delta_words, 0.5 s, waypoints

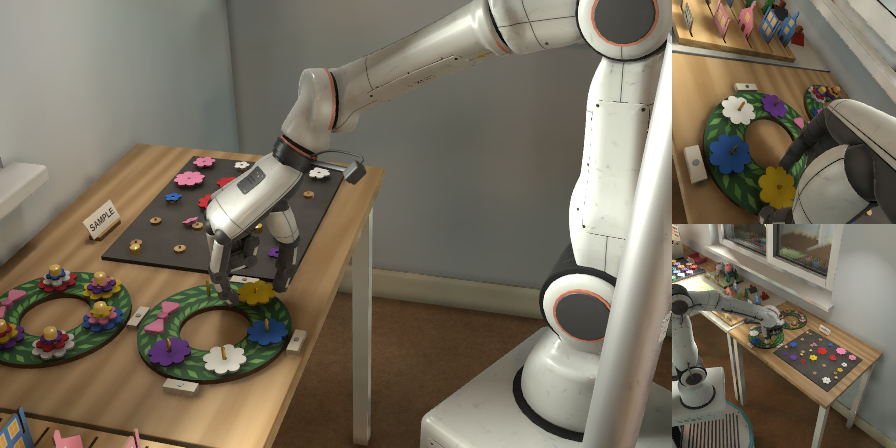R -128 646 897, 0 100 1, -91 0 -42, 32, tips 21 28 177, 21 101 178, 9 62 99, -14 58 88, -31 56 79. Base. Camera 683, -1 52 86, 100 2 0

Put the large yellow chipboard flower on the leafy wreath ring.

R right 1 down 11 tipaway 0 close 14t500505499i500496499m500500500r500500500l500500500 B500500500
